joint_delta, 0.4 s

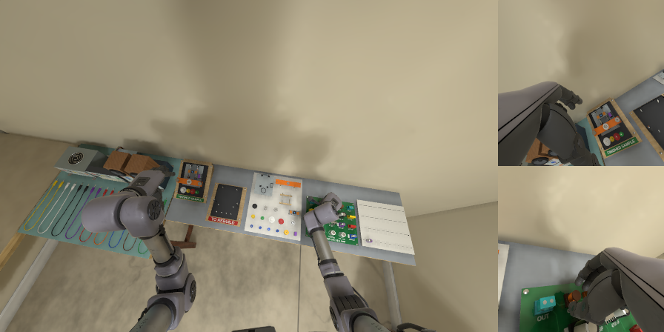R joints -10 9 82 -32 -53 74, 391 -421 52, 5 -5 -100, 56 -82 7, 26, tips 15 26 124, 22 67 125, 5 67 125, -11 41 64, -27 38 58. L joints 8 -1 139 2 -106 -9, 428 265 374, 7 6 -100, -99 15 -5, 96, tips 15 12 123, 26 -105 124, 5 -106 125, -16 -106 122, -40 -102 103. Torso joints 738. Base. Head -6 64. Camera 221 -6 930, 43 -4 -90, -10 -100 0

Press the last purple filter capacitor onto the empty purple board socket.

R454543613566424474499t501500500i500500500m500500500r500500502l500500500 L499499500499500499500t500500500l500500500 B500500500
